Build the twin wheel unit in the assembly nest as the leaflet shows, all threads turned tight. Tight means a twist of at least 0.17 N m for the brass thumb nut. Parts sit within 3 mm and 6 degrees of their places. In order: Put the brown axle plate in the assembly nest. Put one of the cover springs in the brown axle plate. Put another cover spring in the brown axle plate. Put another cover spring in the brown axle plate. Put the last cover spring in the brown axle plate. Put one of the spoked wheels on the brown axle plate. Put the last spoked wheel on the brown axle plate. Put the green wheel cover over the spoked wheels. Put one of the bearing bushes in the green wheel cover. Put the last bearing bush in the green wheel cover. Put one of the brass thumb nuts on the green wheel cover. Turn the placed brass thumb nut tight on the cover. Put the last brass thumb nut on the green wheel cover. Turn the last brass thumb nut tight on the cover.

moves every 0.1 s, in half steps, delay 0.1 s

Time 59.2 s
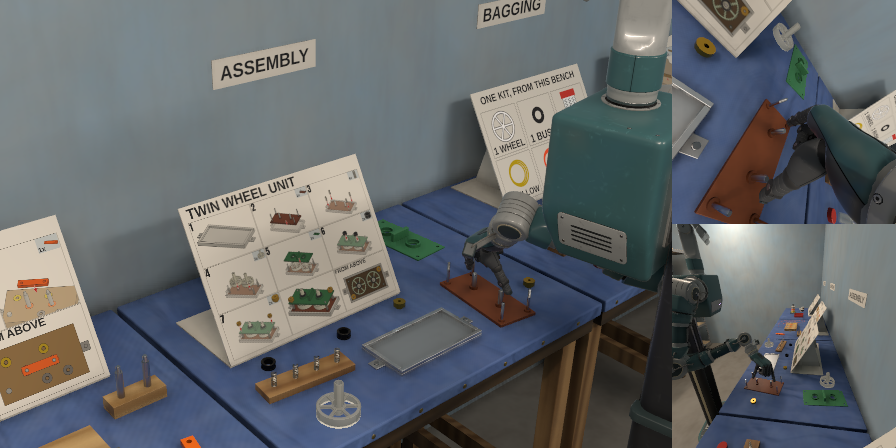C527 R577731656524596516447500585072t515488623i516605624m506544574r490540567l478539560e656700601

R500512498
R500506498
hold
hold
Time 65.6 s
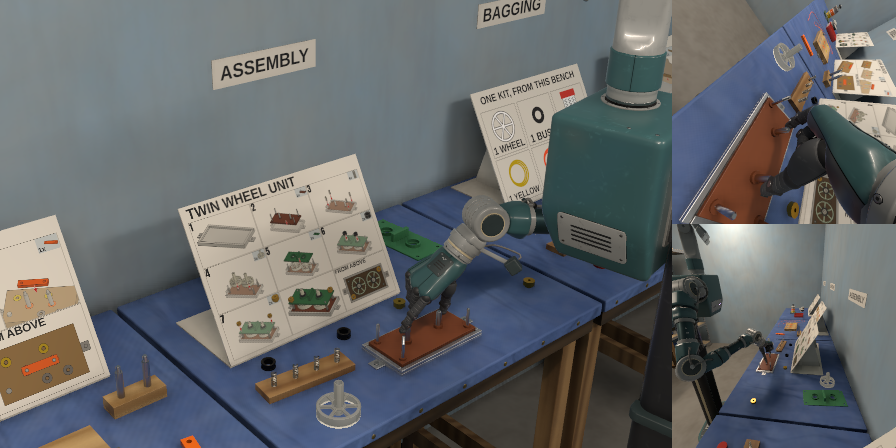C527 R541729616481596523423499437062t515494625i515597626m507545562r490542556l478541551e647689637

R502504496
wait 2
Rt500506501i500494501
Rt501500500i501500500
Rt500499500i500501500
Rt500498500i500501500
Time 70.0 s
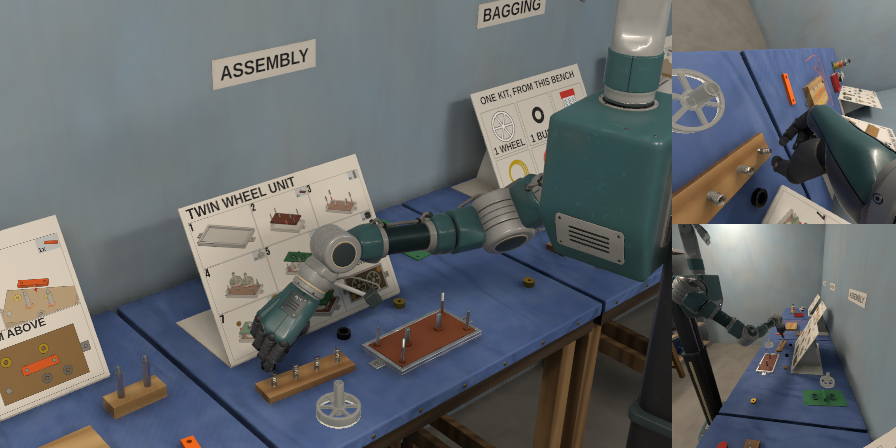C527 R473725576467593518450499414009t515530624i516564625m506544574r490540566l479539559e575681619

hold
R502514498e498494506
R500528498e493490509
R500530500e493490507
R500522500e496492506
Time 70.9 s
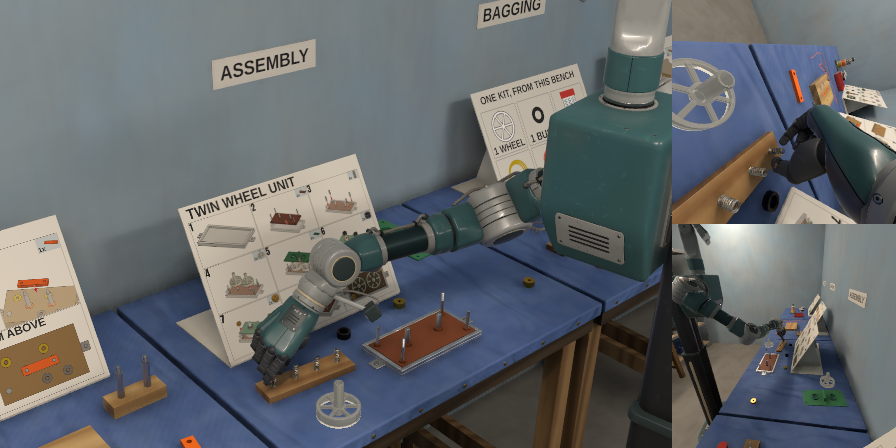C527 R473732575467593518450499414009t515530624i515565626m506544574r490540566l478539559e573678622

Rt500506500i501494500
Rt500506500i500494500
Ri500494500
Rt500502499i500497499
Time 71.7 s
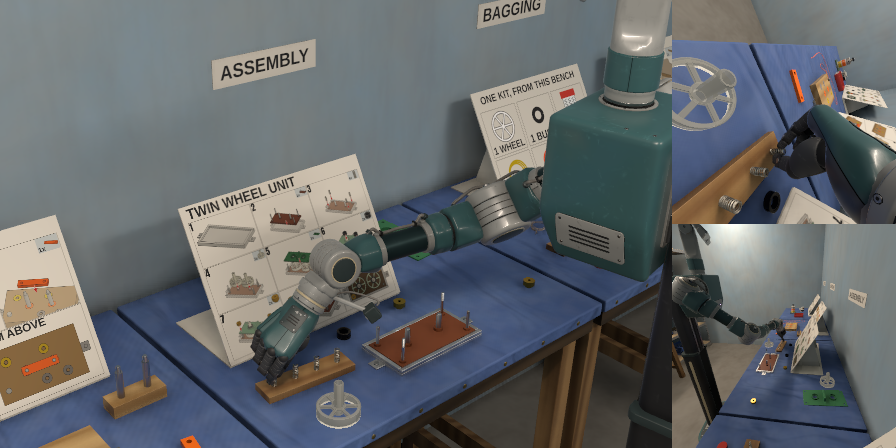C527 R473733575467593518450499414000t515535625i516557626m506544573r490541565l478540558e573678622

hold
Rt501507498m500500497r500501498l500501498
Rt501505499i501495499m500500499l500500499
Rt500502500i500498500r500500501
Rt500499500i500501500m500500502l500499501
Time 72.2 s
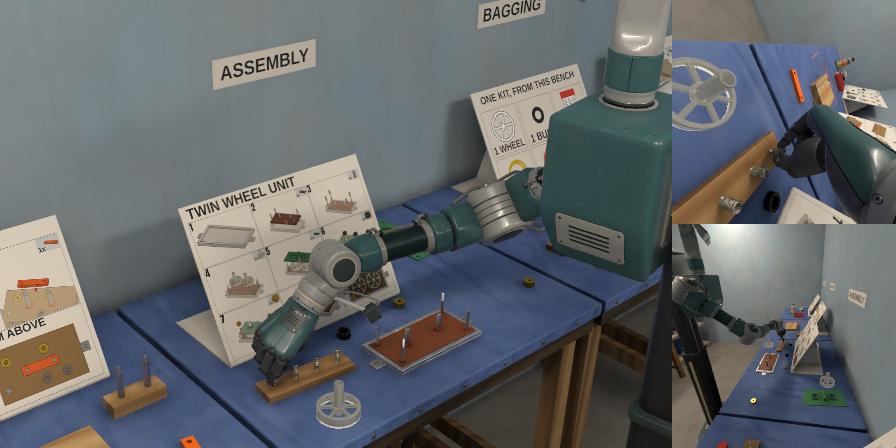C527 R473733575467593518450499414000t515536625i516557626m506544569r490541561l478540555e573678622

Rt500499500
Rt500498499i500502499m500500501
Rt500498500i499503500
Rt500494500i499507500l500500501
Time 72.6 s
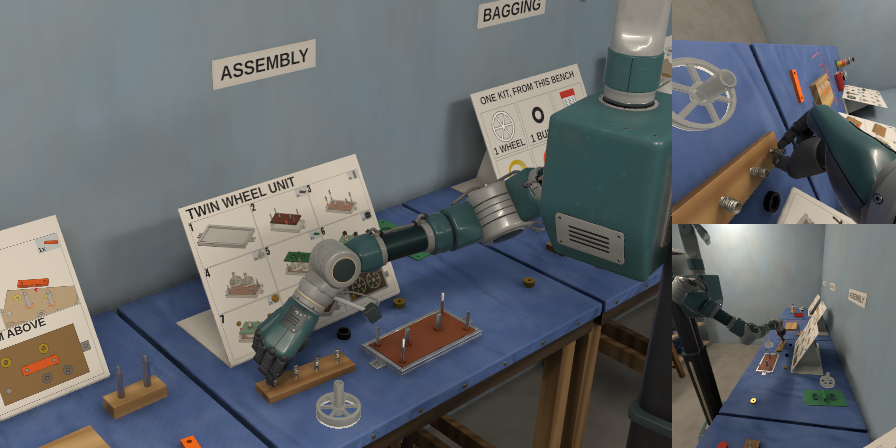C527 R473733575467593518450499414002t514534625i516558626m506544571r490540563l478539556e573678622

Rm500500502r500500502l501500502
Rt501496500
Rm500500502r500500502l501500502
Rt501500500m500500502r500500502
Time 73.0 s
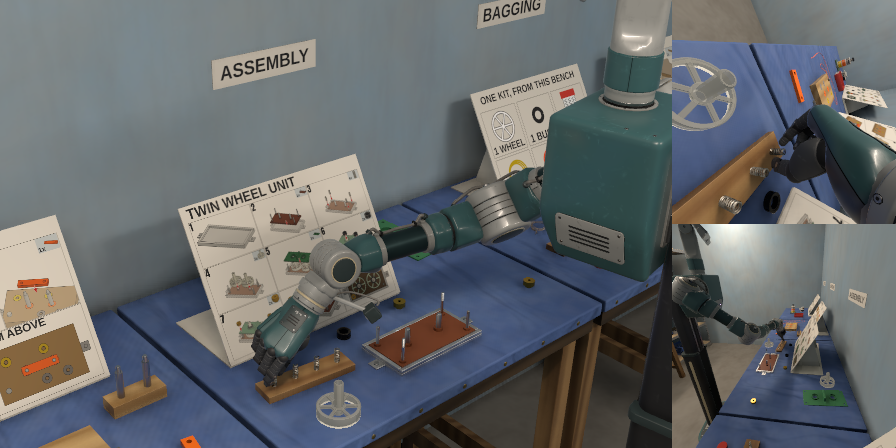C527 R473733575467593518450499414011t515528625i515565626m506544572r490540564l479539558e573678622

Rl500500501
Rl500500501
R500496500i500500499
R500494500e495490510
R502486498e493484515
R502480498e493480517
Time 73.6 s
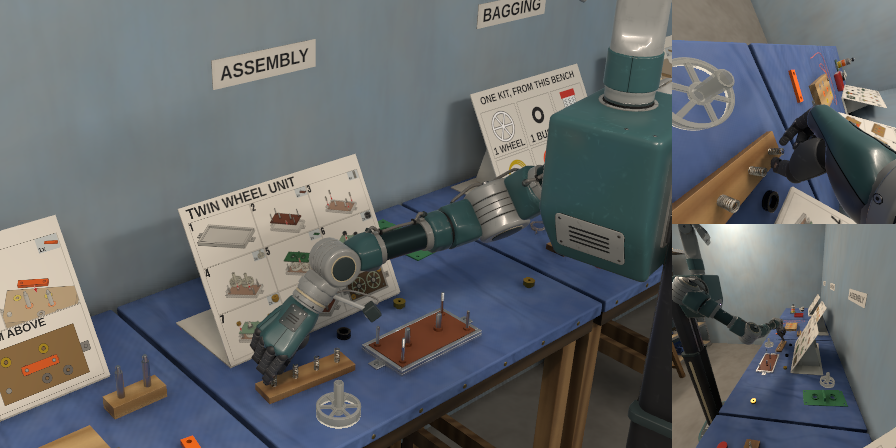C527 R473732576467593518450499414011t515528625i515564625m506544574r490540566l479539560e573677623

R500470498e490474521
R500468500e488470523
R502478500e493480517
Re498492506
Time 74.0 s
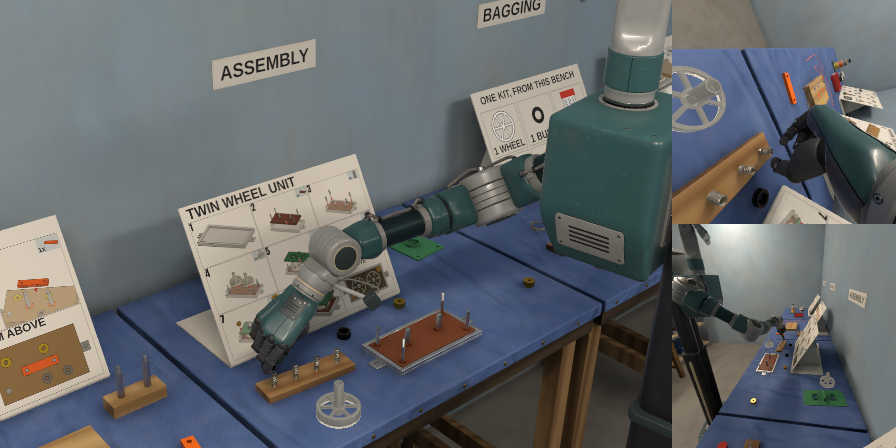C527 R473726576467593518450499414011t515528625i515565625m506544574r490540566l479539560e571672627

hold
hold
hold
hold
R500514496e494494500
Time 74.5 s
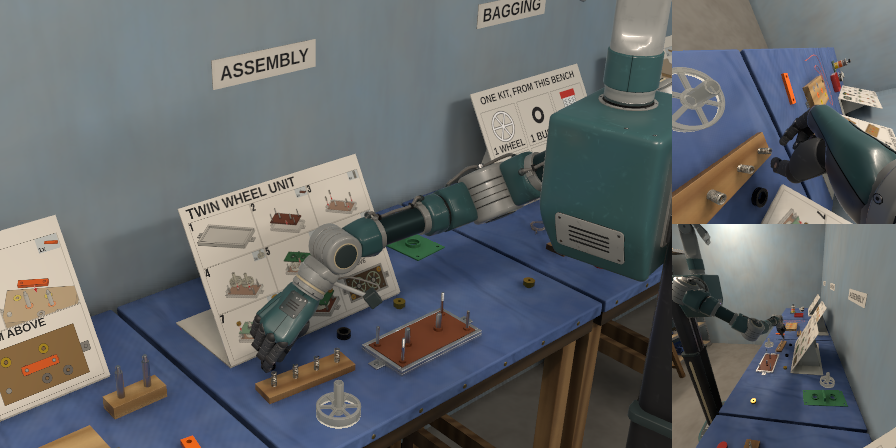C527 R473726576467593518450499414011t515528625i515565625m506544574r490540566l479539560e570671628

R500528496e490490499
R500528498e492494497
R500520498
R500514498
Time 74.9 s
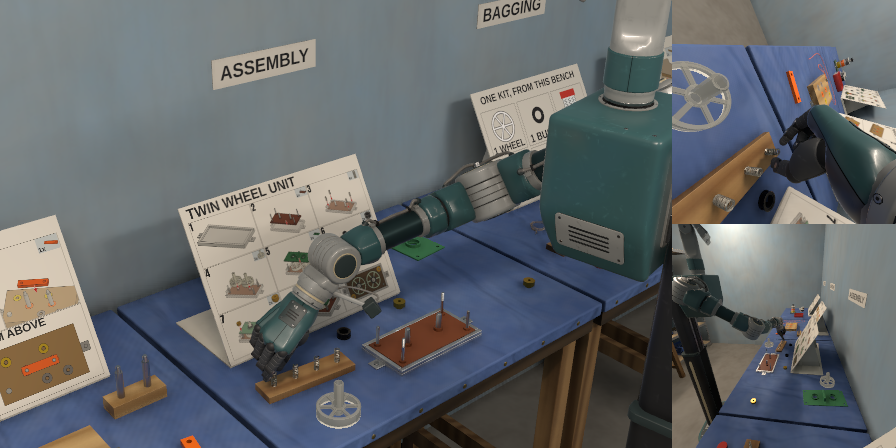C527 R473731575467593518450499414011t515528625i515565625m506544574r490540566l479539560e569670628

R502510498t500504499i500499500
Rt500506500i500497501
hold
R502500500t500504500i501495500
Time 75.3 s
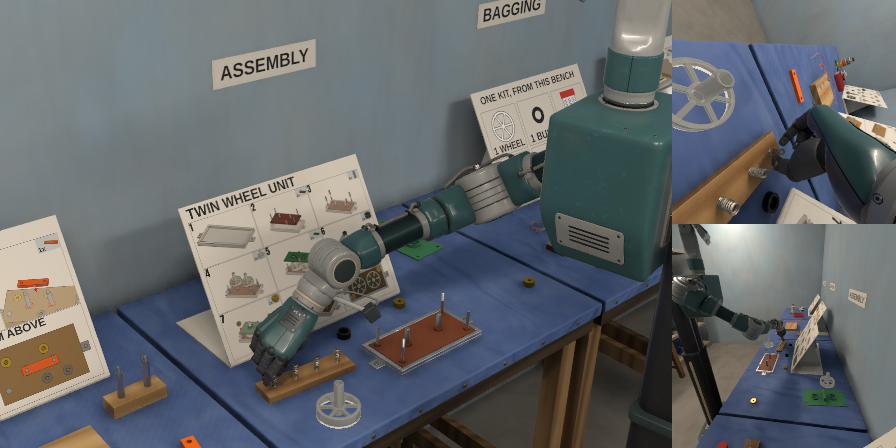C527 R473732575467593518450499414006t515532625i515563626m506544574r490540566l479539560e569671627

Rt500505500i501493500
Rt500505500i501493500
Rt500505500i501494500
Rt500504498i500495498
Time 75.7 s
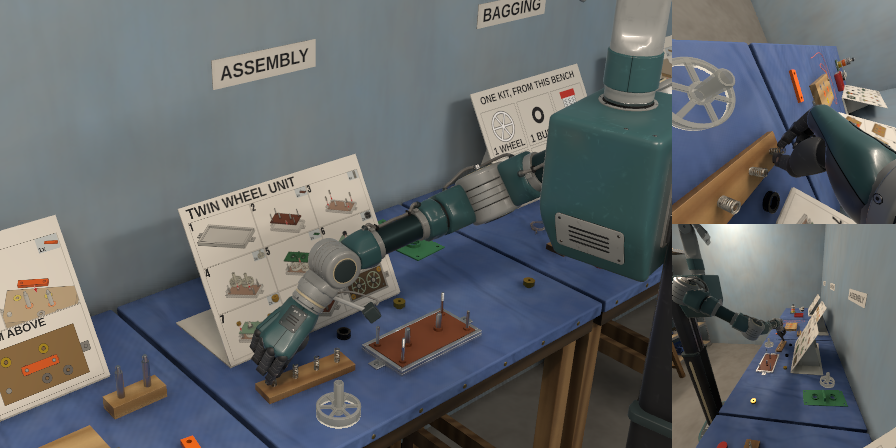C527 R473732575467593518450499414000t515536625i516558627m506544574r490540566l479539560e569671627

Rt501505498m500500497r500500497l500500498
hold
Ri501496498m500500497l501500497
Rm500500497r500500497
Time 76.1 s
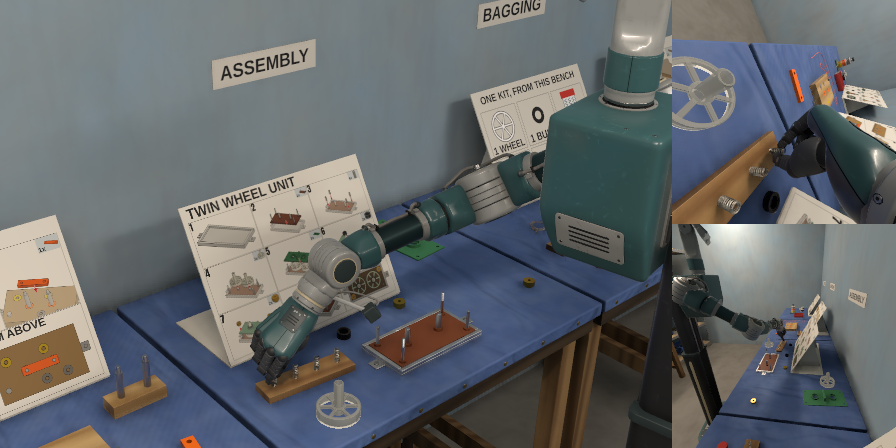C527 R473733575467593518450499414000t515536625i516558626m506544572r490540564l479539558e569671627

hold
Rm500500498r500501498l500501499
R500496498
R500492498
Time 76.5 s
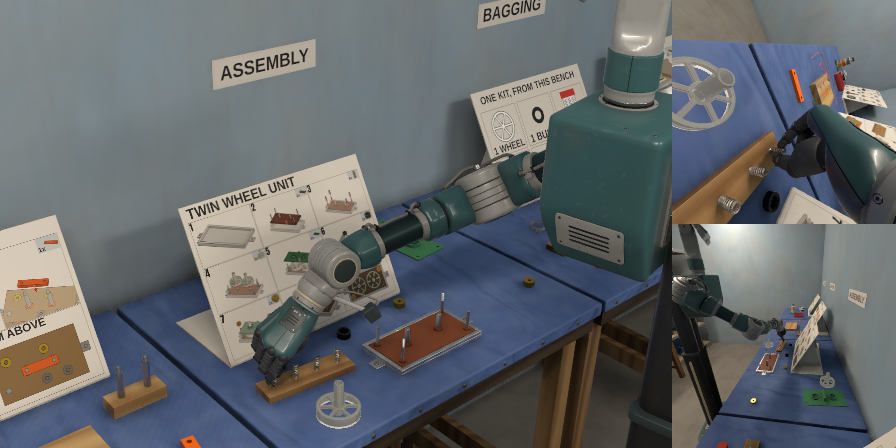C527 R473733575467593518450499414000t515536625i516558625m506544569r490541561l479539556e569671627

R502486498
R502482498
R502474498
R502468500
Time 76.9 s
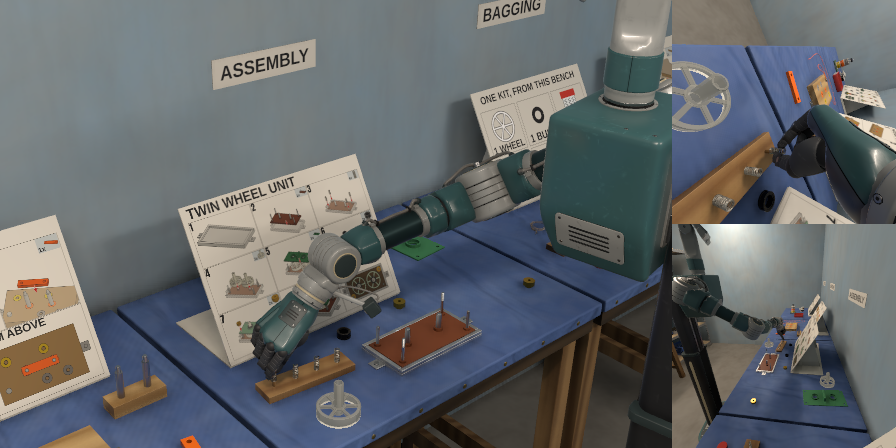C527 R473729575467593518450499414000t515536625i516558625m507544569r490541561l479540556e569670628

R511460507500502500500
R527456518
R555458539500506500500
R578466554500510500500
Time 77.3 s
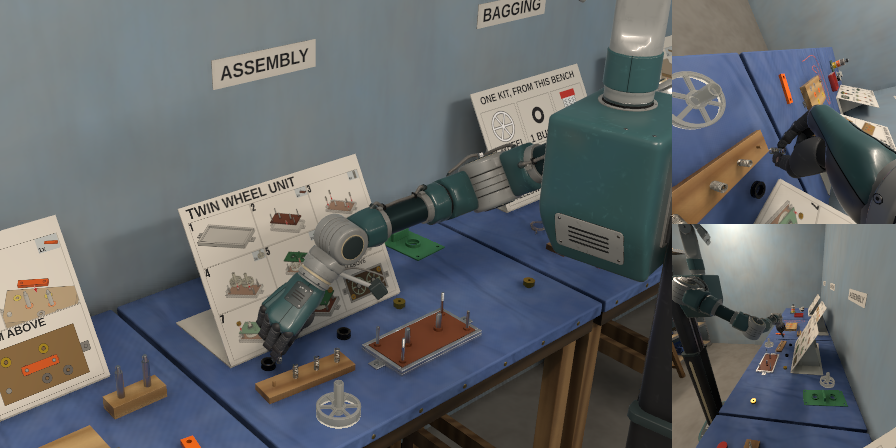C527 R477721578467593518449499414000t515536625i516558625m507544569r490541561l479540556e571668633

R589474561498510500500
R589480561498510500500
R593486566500512500500
R595490568500512498500
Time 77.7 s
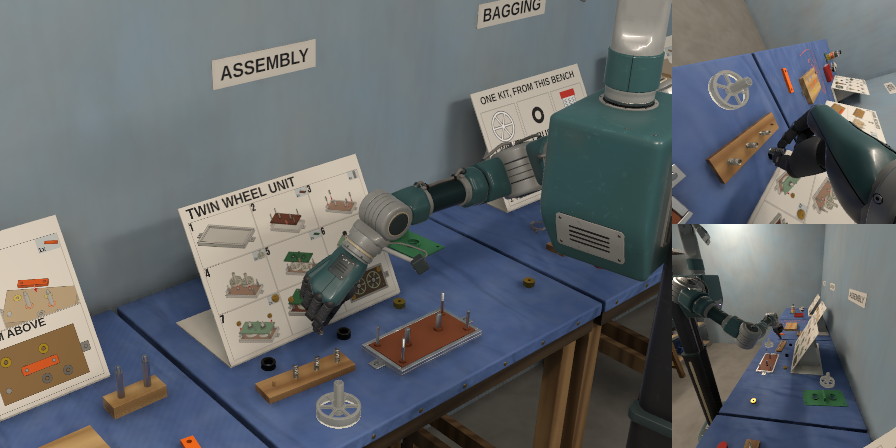C527 R495715592468592520442498418000t515536625i516558625m507544569r490541561l479540556e588668648

R593492566500510498500
R589494563500510500500
R589496563500512500500
R591494566500512500500e608466535
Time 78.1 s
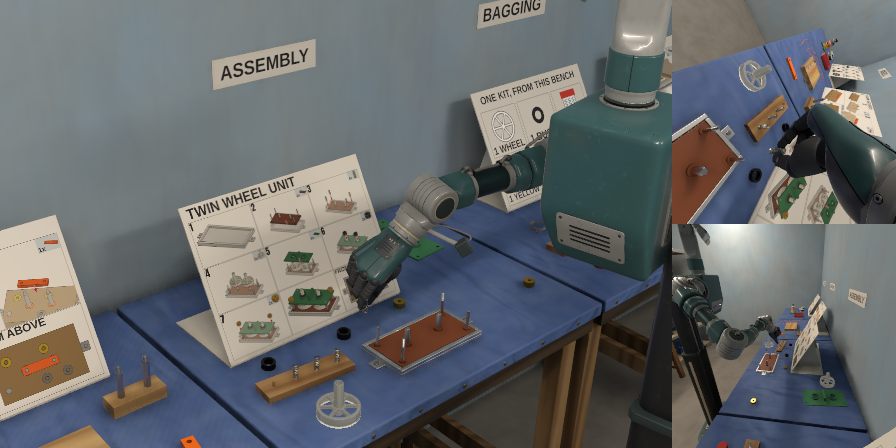C527 R515713608469592523436497424000t515536625i516558625m507544569r490541561l479540556e610667659

R593498566500510498500
R593500566500512498500
R591502564500512500500
R587506561500512500500
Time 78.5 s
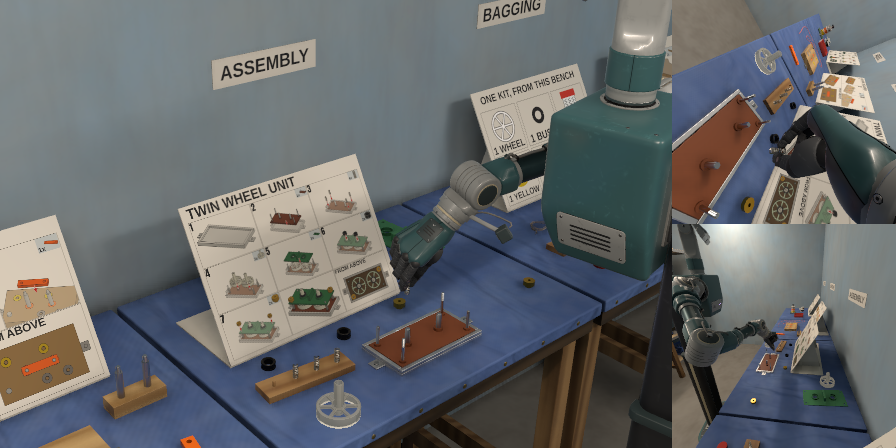C527 R535713623472592525429497430000t515536625i516558625m507544569r490541561l479540556e634659665

R576512554500510500500
R561518543500510500500
R538526527
R519526512
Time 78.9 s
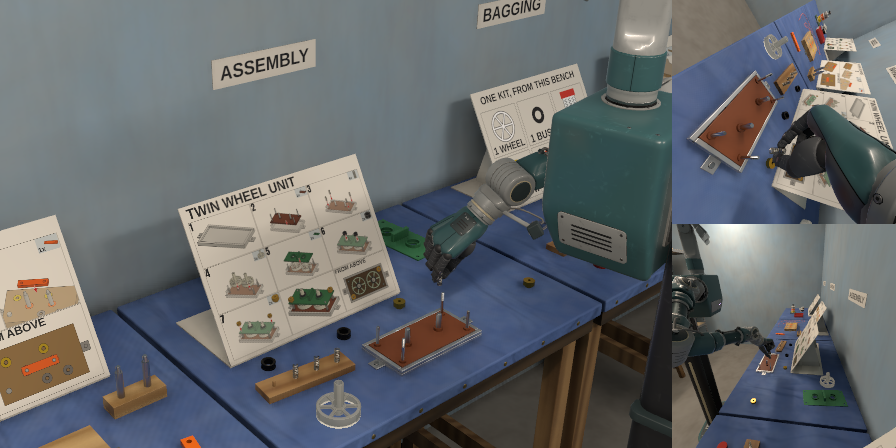C527 R550716634473592527424497435000t515536625i516558625m507544569r490541561l479540556e653650665

R508516503
hold
hold
hold
hold
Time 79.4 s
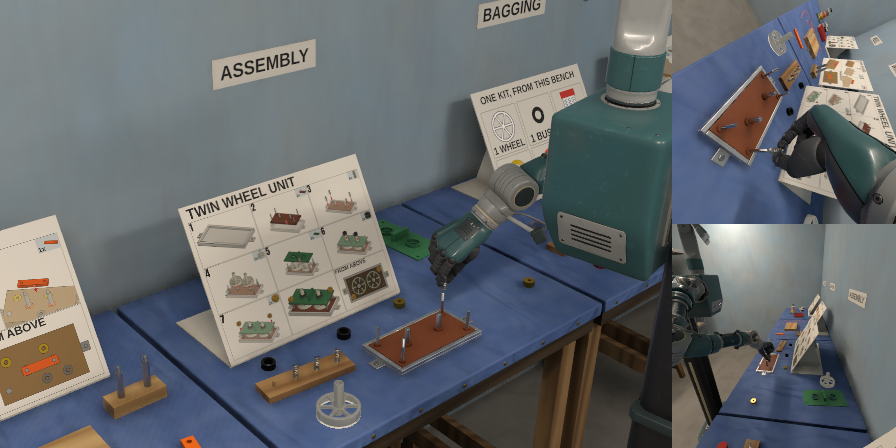C527 R552719636473592527424497435000t515536625i516558625m507544569r490541561l479540556e655649665

hold
R498500496500502500500
hold
hold
R500498496
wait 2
R498502496
hold
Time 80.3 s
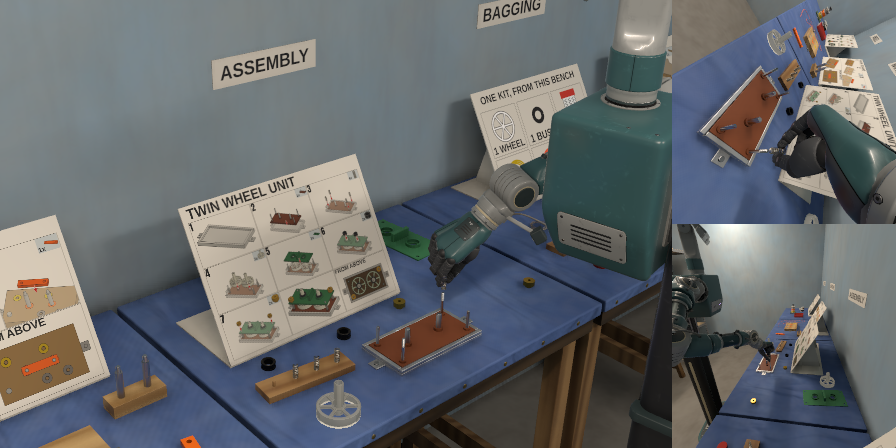C527 R552719635473592527423497436000t515536625i516558625m507544569r490541561l479540556e655650665

R498506496
R498508496
R498508496
R500508498
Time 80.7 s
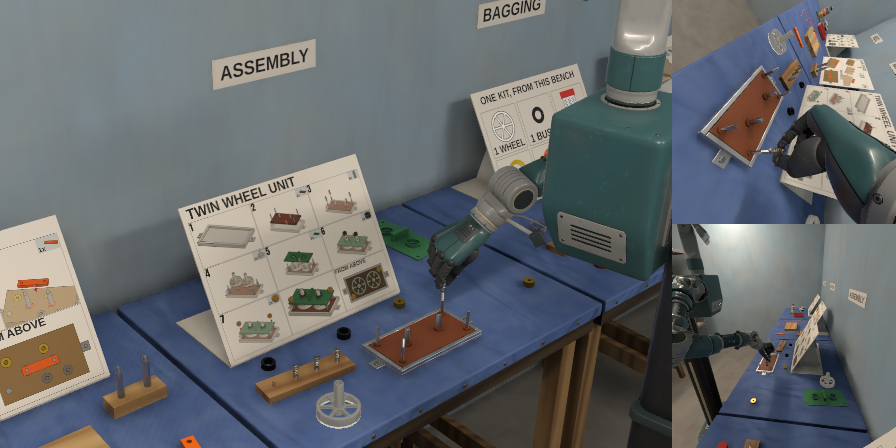C527 R551720635473592527423497436000t515536625i516558625m507544569r490541561l479540556e655651664

R500508498
R500510498
R500516496
R500522496
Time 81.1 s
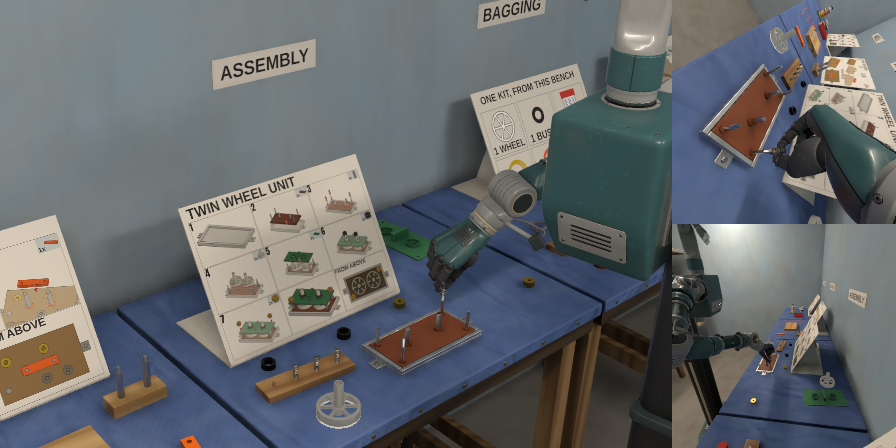C527 R551722635473592527423497436000t515536625i516558625m507544569r490541561l479540556e654652664

R500528496
R500532496
R500530496
R502526496
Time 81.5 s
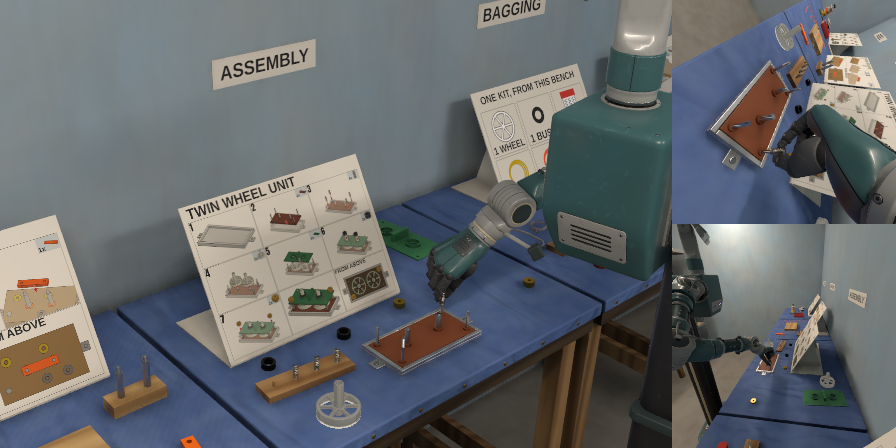C527 R551728635473592527423497436000t515536625i516557625m507544569r490541561l479540556e654655663

R502514496
hold
hold
Rt500503499i500498500
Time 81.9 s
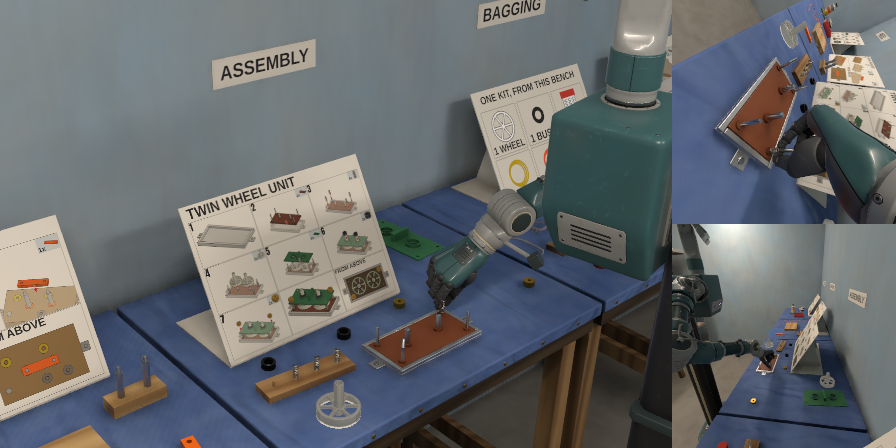C527 R551732635473592527423497436000t515536625i516557625m507544569r490541561l479540556e653656663

Rt500501500i500500501
R498498498t500499500i500501500
Rt500498500i500501499
Rt500497500i500502499
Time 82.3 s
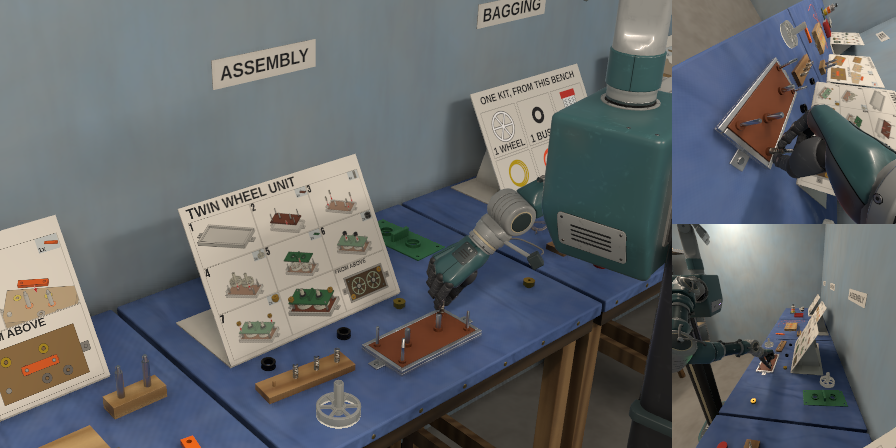C527 R551732635473592527423497436001t515535625i516559626m507544569r490541561l479540556e653656663

Rt500497500i499503500
Rt500495500i499506500m500500502r500500502l500500502
Ri499504500m500499503
Ri500503500m500499504l500499502
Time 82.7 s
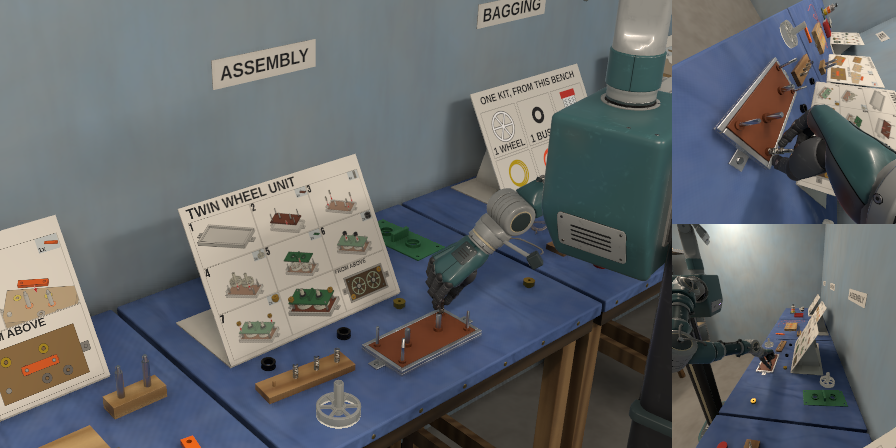C527 R551732635473592527423497436006t515532625i516561625m507544569r490541561l479540556e653656663

Rr499500502l500500502
R500494496i500501500m500500502
R500488496r500500502l500500502
R500478498
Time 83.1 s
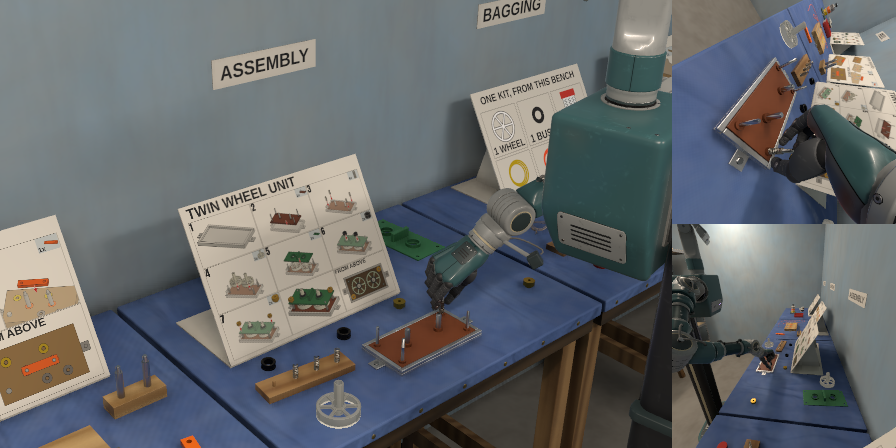C527 R551731635473592527423497436009t515529625i516564625m507543573r490541564l479540559e653656663

R500466498r500499501
R493456491500498500500r500499501
R476452480500496500500
R451458462500492500500
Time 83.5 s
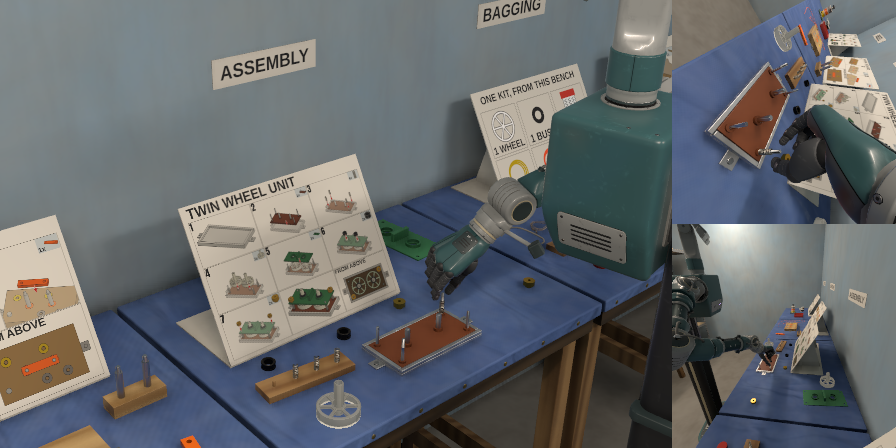C527 R551725635473592527424497436010t515529625i515565625m507543574r490540566l478539560e654653664

R428470444500486498500
R415482435502482498500e403532508
R413490431502482500500
R411494429500482500500
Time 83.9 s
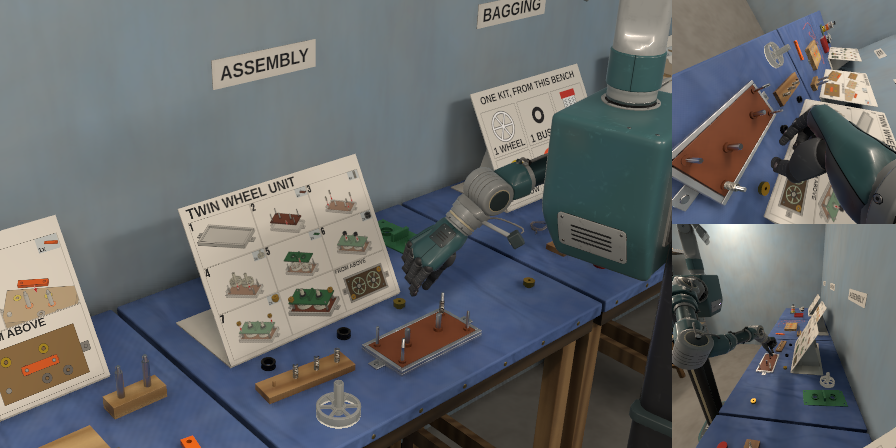C527 R537718624471593525430497429010t515529625i515565625m507543574r490540566l478539560e639658665

R408496426500480500500
R406498426500480500500
R408498426500480500500
R411500431500480500500
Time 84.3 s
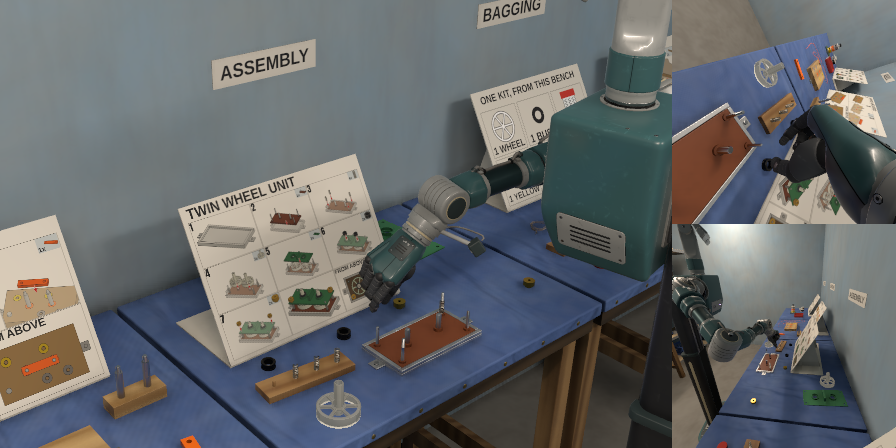C527 R517717609469593520441498419010t515529625i515565625m507543574r490540566l478539560e614665662

R413504433500482500500
R415506435500482500500
R415510433500480500500
R423516438502482500500
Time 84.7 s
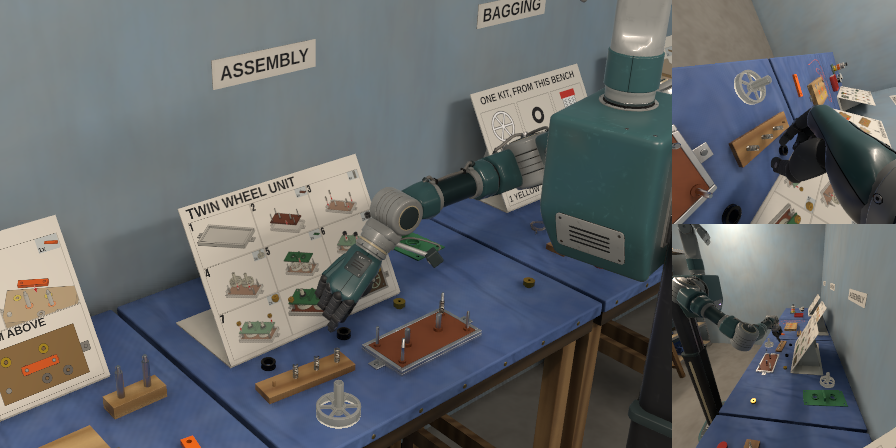C527 R498718594467593516453498412010t515529625i515565625m507543574r490540566l478539560e591666653

R434520446502484500500
R453524462500486502500e451498456
R474528480
R491522491500498500500
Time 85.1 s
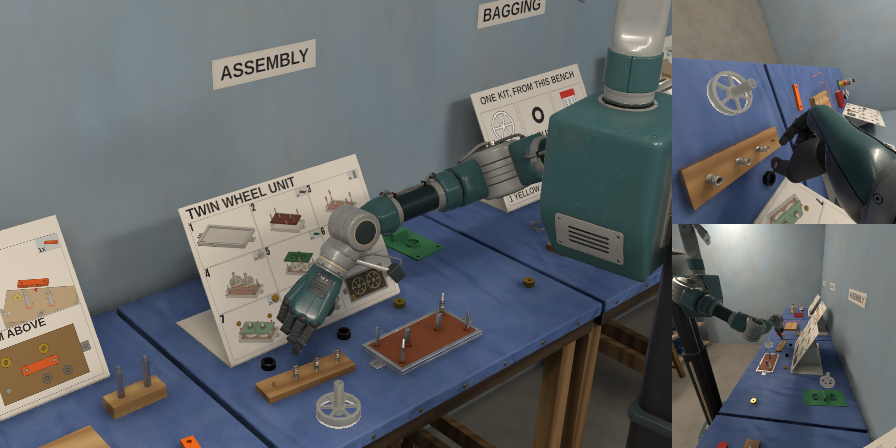C527 R483722582465593512464499407010t515529625i515565625m507543574r490540566l478539560e576665641

hold
hold
R500500498
R500500498
